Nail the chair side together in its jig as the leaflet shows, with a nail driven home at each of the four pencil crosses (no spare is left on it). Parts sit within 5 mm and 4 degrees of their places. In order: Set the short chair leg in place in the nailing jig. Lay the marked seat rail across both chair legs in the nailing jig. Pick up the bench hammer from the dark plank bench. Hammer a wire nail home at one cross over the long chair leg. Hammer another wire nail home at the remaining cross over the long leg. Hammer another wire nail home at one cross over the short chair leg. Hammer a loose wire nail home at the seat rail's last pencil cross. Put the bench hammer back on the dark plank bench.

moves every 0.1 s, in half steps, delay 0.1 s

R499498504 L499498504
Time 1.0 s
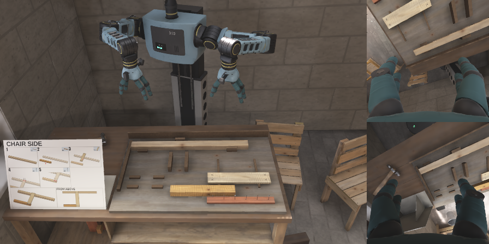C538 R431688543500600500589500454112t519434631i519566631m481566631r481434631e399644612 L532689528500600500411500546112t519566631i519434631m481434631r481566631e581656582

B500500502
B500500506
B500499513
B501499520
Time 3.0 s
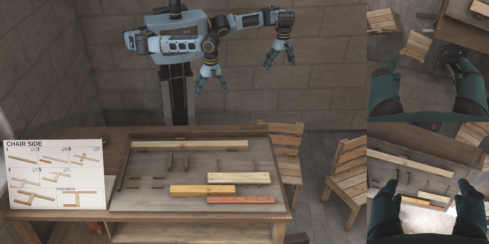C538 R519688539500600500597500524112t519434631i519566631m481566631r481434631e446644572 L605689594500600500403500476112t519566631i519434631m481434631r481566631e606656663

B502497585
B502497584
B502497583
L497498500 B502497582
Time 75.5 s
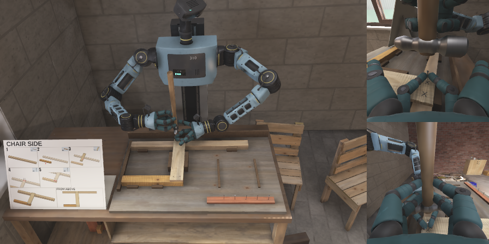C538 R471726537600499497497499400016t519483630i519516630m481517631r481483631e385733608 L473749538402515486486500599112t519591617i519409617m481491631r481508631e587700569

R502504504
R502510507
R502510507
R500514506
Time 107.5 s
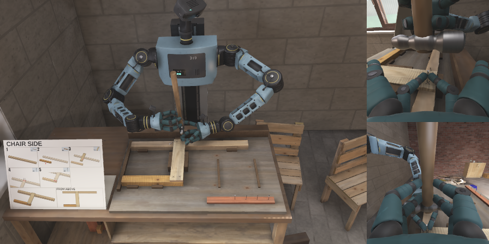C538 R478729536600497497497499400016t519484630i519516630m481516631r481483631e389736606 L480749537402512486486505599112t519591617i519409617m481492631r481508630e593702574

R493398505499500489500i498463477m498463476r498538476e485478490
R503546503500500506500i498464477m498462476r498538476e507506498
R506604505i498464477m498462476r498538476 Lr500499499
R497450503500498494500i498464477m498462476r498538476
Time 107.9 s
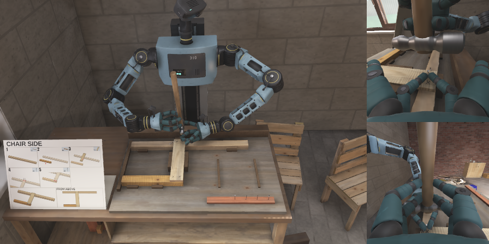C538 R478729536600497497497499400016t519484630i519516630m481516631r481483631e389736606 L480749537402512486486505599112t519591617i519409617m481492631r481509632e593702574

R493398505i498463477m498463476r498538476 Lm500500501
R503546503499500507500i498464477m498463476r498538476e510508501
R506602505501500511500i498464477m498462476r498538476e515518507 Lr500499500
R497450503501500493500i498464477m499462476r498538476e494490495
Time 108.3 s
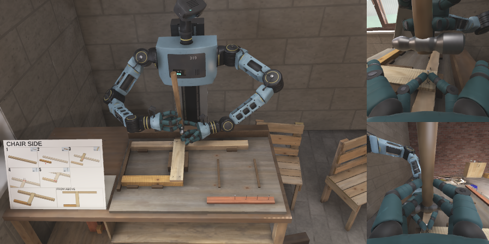C538 R478735536600499497497500400016t519484630i519516630m481516631r481483631e390737607 L480749537402512486486505599112t519591617i519409617m481492632r481508631e593702574

R490324505498500480500i498463477m499463476r498538476e476466482 Lm500500499
R492338506i499464477m499462476r499538476
R497426510499498492500i499464477m499462476r499538476
R499478504i499464477m499462476r499538476
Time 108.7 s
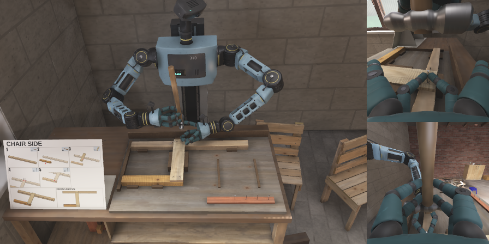C538 R477715537600491497497499400016t519484630i519516630m481516631r481483631e387733605 L480749537402512486486505599112t519591617i519409617m481492631r481508631e593702574

Ri499464477m499462476r499538476 L500498503
Ri499464477m499462476r499538476
Ri499464477m499462476r499538476
R502502504i499464477m499462476r499538476
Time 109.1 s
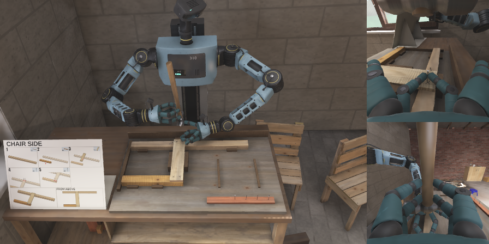C538 R477713536600490498498499400016t519484630i519516630m481516631r481483631e387733604 L480749537402512486486505599112t519591617i519409617m481492631r481508631e593702574

R502512504500500503500i499464477m499462476r499538476
R503530503500500506500i499464477m499462476r499538476
R506548502501500511500i499464477m499462476r499538476
R507554504501500514500i499464477m499462476r499538476
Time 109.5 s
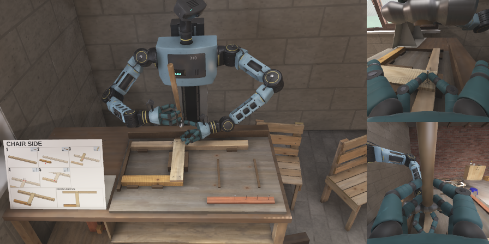C538 R477717537600492498498499400016t519484630i519516630m481516631r481483631e387733605 L480749537402512486486505599112t519591617i519409617m481492631r481508631e593702574

R505546504501500511500i499464477m499462476r499538476
R503530503501500508500i499464477m499462476r499538476
Ri499464477m499462476r499538476
R500502503i499464476m499462475r499538476
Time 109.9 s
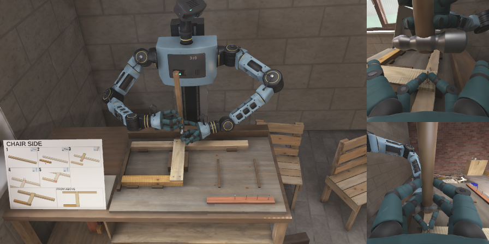C538 R478725537600499498498500400016t519484630i519516630m481516631r481483631e387734605 L480749537402512486486505599112t519591617i519409617m481492631r481508631e593702574

Ri499464476m499462475r499538476
Ri499464477m499462476r499538476
Ri499464477m499462476r499538476
R497470503500500494500i499464477m499462476r499538476
R490420502499500483500i499464477m499462476r499538476
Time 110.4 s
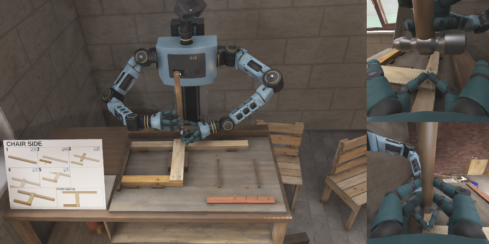C538 R478725537600499498498500400016t519484630i519516630m481516631r481483631e387734605 L480749537402512486486505599112t519591617i519409617m481492631r481508631e593702574

R490478502499502489500i499464477m499462476r499538476e500502503
R502638501499502510500i499464477m499462476r499538476e520528514
R506648502501500514500i499464477m499462476r499538476
R499462504501500496500i499464477m499462476r499538476
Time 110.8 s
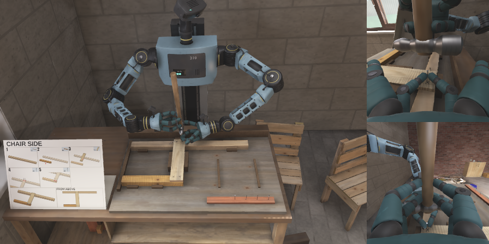C538 R478736536600499497497500400016t519484630i519516630m481516631r481483631e389737607 L480749537402512486486505599112t519591617i519409617m481491631r481508631e593702574

R496394505i499464477m499462475r499538476
R503544505499500507500i499464476m499462475r499538476e506506500 Lr500501500
R506606505i499464477m499462476r499538476
R497456503501498493500i499464477m499462476r499538476
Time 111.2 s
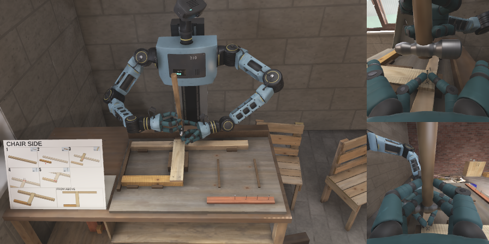C538 R478736537600499497497500400016t519484630i519516630m481516631r481483631e389737607 L480749538402512486486505599112t519591617i519409617m481491631r481508631e593703574

R495400503499500489500i499464477m499462476r499538476
R503554505499500507500i499464477m499462475r499538476e510508501
R506612505501500511500i499464476m499462475r499538476 Lr500499500
R497454503501500493500i499464477m499462476r499538476
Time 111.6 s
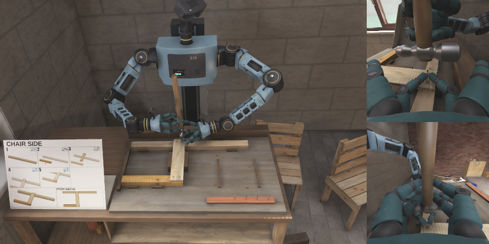C538 R478735537600499497497499400016t519484630i519516630m481516631r481483631e388736607 L480749538402512486486505599112t519591617i519409617m481491631r481509631e593702574

R495400503501500490500i499464477m499463476r499538476
R503546503499500507500e508506499
R506604505501498511500e515516505
R496450505501500493500e492490493
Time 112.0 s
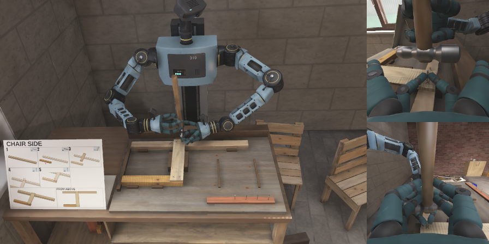C538 R478737536600499497497499400016t520484630i519516630m481516631r481482631e390737607 L480749537402512486486505599112t519591617i519409617m481491631r481508631e593702574

R493400505501500490500
R503546503499500507500
R508602507
R499450504500500494500e497492495
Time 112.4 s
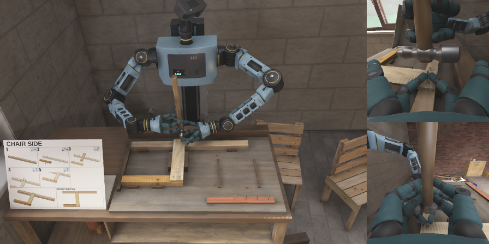C538 R478735536600499497497500400016t519484630i519516630m481516631r481483631e388736607 L480749537402512486486505599112t519591617i519409617m481491631r481508631e593702574

R493402505e484478491
R502546501499500504500e508506499
R506602505501498511500
R499448504501498493500
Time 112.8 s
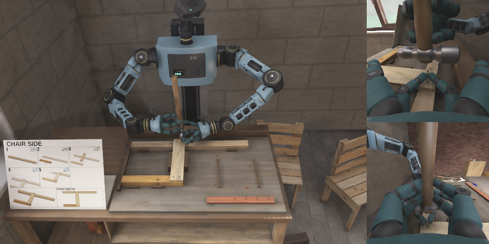C538 R478737536600498497497499400016t520484630i519516630m481516631r481482631e390737607 L480749537402512486486505599112t519591617i519409617m481491631r481508631e593702574

R495402503501500490500
R504546501500500506500e507508501
R506604505
R496450505500500494500
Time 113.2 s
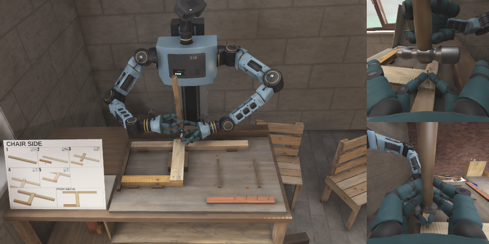C538 R478736536600499497497500400016t519484630i519516630m481516631r481483631e389736607 L480749537402512486486505599112t519591617i519409617m481491631r481508631e593702574

R493350505499500489500
R502402504500500497500e482472484
R510502506501498508500
R509534505499500510500
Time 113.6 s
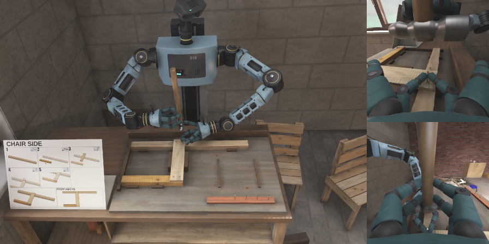C538 R478723537600498497497500400016t519484630i519516630m481516631r481483631e387734606 L480749537402512486486505599112t519591617i519409617m481491631r481508631e593702574

R503516503499500504500
R500502503
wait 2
Lm500492500r500507499
hold
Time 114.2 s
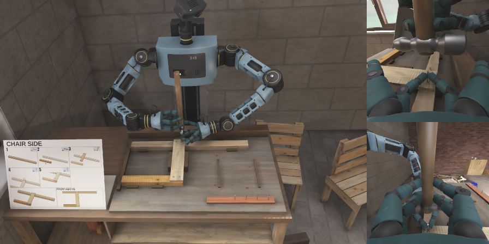C538 R478726537600499497497499400016t519484630i519516630m481516631r481483631e387734606 L480749537402512486486505599112t519591617i519409617m481491631r481508631e593702574

Lm500492500r500508500
Lm500494500r500508500
hold
Lm500497500
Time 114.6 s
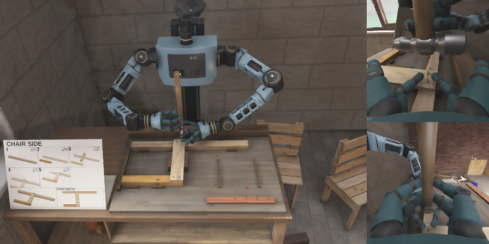C538 R478726537600499497497499400016t519484630i519516630m481516631r481483631e387734606 L480749537402512486486505599112t519591617i519409617m481483631r481516631e593702574

hold
hold
hold
R492446503499500489500 L507500504
R486428504499500483500 L519498506
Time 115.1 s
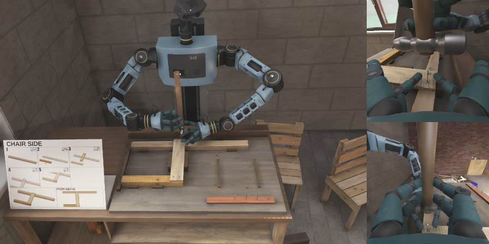C538 R478726537600499497497499400016t519484630i519516630m481516631r481483631e387734606 L480749537402512486486505599112t519591617i519409617m481480631r481520631e593702574

R494550500500500497500e511516509 L538498508
R506678502501500517500e528536513 L555496510
R505578504502500507500e512516508 L570494510
R496404505500500487500e489484491 L580484514
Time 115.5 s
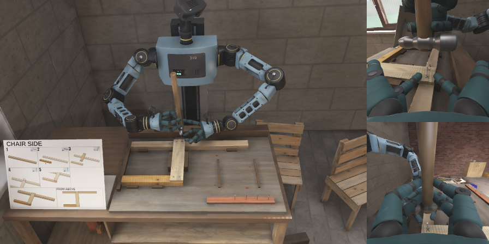C538 R478737537600499497497500400016t519484630i519516630m481516631r481483631e390737607 L487749538402513485486505599112t519591617i519409617m481480631r481520631e599699578

R499462504498500496500e495492496 L588468517
R506614505500500513500e520522504 L589452519
R502554504500500506500e510512503 L583442513
R495392503500500487500e488482490 L572438509
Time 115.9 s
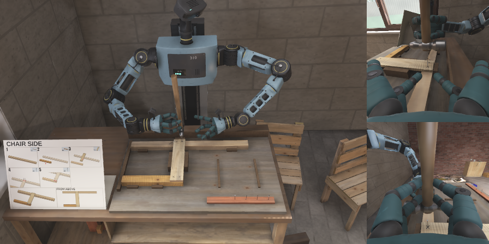C538 R477734537600498497497499400016t519484630i519516630m481516631r481483631e389737607 L501745541402512485486505599112t519591617i519409617m481480631r481520631e606694586

R497460503500500497500e493492496 L552448507
R505606504501498514500e517518504 L532462509
R502548504502500504500e509510502 L516478506
R493388505500500487500e487480491 L506490502
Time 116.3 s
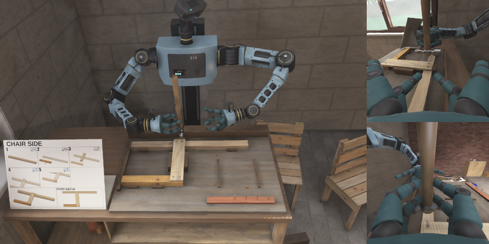C538 R478735537600499497497499400016t519484630i519516630m481516631r481483631e389737607 L512735542402513485486505599112t519591617i519409617m481480631r481520631e612689597

R497460503501500496500e493492496
R505606504500500513500e517520504
R502548504499500504500e509512502
R493388505499500486500e487480491
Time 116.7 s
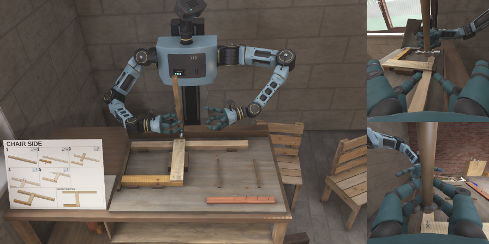C538 R478735537600499497497500400016t520484630i519516630m481516631r481483631e389737607 L512734542402512486486505599112t519591617i519409617m481480631r481520631e613689598

R497458503501500496500t499523488e494492498
R505606504501498514500e517518504
R502548504500498506500e509512502
R493388505499500486500e487480491
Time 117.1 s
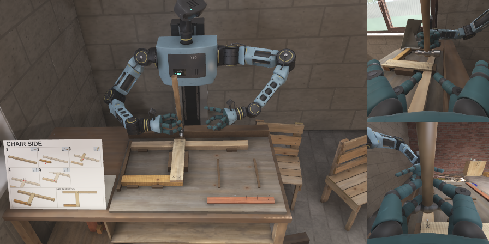C538 R478738537600499497497500400016t519483630i519516630m481516631r481483631e390738607 L512734542402512486486505599112t519591617i519409617m481480631r481520631e613689598

R497458503500500494500e493492499
R506606505500500513500e517518504
R502550504500500506500e507512504
R493390505500500487500e487482491
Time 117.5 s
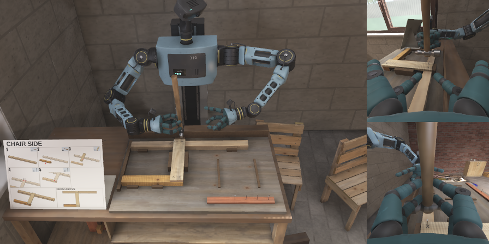C538 R478735537600498497497499400016t519483630i519516630m481517631r481483631e389737607 L512734542402512486486505599112t519591617i519409617m481480631r481520631e613689598

R496458502501500496500e494492498
R505606504500500513500e517518504
R502548504502500504500e507510504
R493388505500500487500e487480491
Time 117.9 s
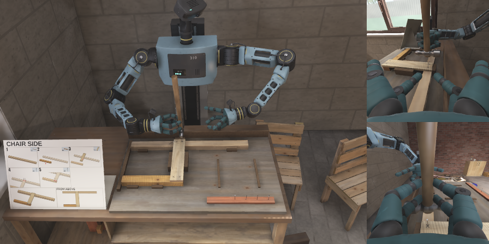C538 R477735536600498497497499400016t519483630i519516630m481517631r481483631e389737607 L512734542402512486486505599112t519591617i519409617m481480631r481520631e613689598

R497458503501500496500e493492496
R506606505500498513500e519518503
R502550504499498504500e509512502
R493388505499500486500e487482491
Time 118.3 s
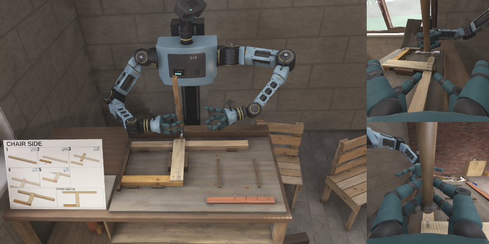C538 R478736537600498497497500400016t519483629i519516630m481517631r481483631e389737607 L512734542402512486486505599112t519591617i519409617m481480631r481520631e613689598

R496458502501500496500e493492499
R506606505500500513500e517518504
R502550504500500506500e507510504
R493390505500500487500e487482491
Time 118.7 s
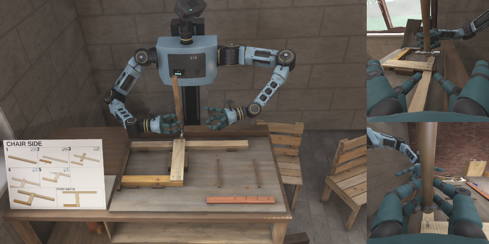C538 R478736537600498497497500400016t519483629i519516630m481517631r481483631e390737607 L512734542402512486486505599112t519591617i519409617m481480631r481520631e613689598

R496458502501500496500e494492498
R505606504500500513500e517518504
R502548504500500506500e507510504
R493388505499500486500e487482491
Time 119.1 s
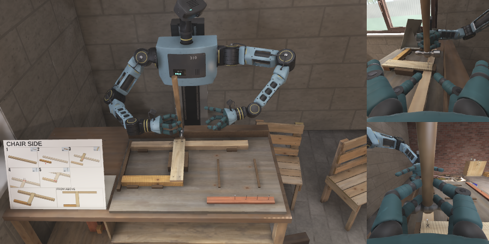C538 R478739536600499497497499400016t519483629i519516630m481516631r481483631e390738608 L512734542402512486486505599112t519591617i519409617m481480631r481520631e613689598

R497458503501500496500e494492498
R506606505500498513500e519518503
R503550505500498506500e509510502
R493372505499500486500e484478489
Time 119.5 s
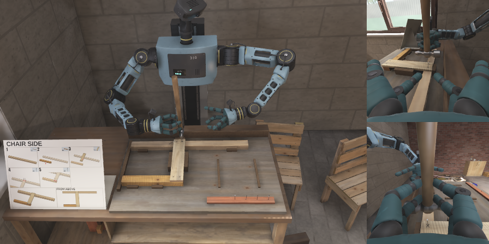C538 R478736537600498497497500400016t519483629i519516630m481517631r481483631e390737607 L512734542402512486486505599112t519591617i519409617m481480631r481520631e613689598

R496358505501500490500e476468485
R506448505500500506500e488478487
R509522505501500511500e500494494
R506524502
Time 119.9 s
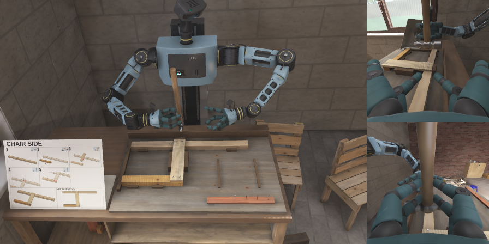C538 R478722537600496497497500400016t519483629i519516630m481517631r481483631e387734606 L512734542402512486486505599112t519591617i519409617m481480631r481520631e613689598

hold
hold
hold
hold
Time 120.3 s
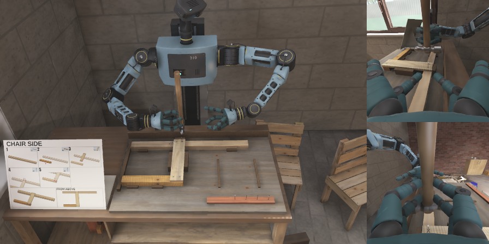C538 R479725537600499497497500400016t519483629i519516630m481517631r481483631e387734606 L512734542402512486486505599112t519591617i519409617m481480631r481520631e613689598

hold
R490462502501500490500
R486452504500500484500
R494574500500500500500
R506690502500500516500e532540512
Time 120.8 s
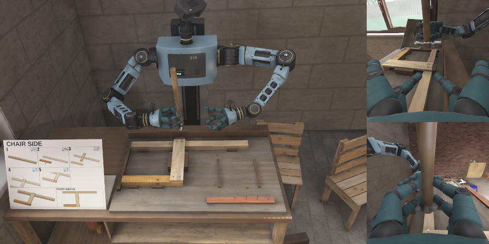C538 R477721537600494497497500400016t519483629i519516630m481516631r481483631e387734606 L512734542402512486486505599112t519591617i519409617m481480631r481520631e613689598

R503576503500500506500e512516505
R493394505499500489500e485480490
R497460503500500497500e493492496
R506606505501498514500e519518503
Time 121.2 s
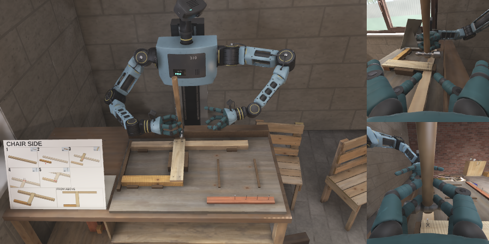C538 R477727536600495497497500400016t519483629i519516630m481517631r481483631e389737607 L512734542402512486486505599112t519591617i519409617m481480631r481520631e613689598

R502548504502498504500e509510502
R493388505500500487500e485480490
R496460502501500496500e491492498
R506606505500500513500e517518504
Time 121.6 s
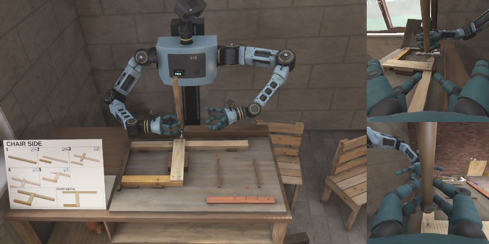C538 R477728536600495497497500400016t519483629i519516630m481517631r481483631e389737607 L512734542402512486486505599112t519591617i519409617m481480631r481520631e613689598

R503548505499500504500e509510505
R493388505499500486500e487480491
R496460502501500496500e493492496
R505606504501500514500e519518503
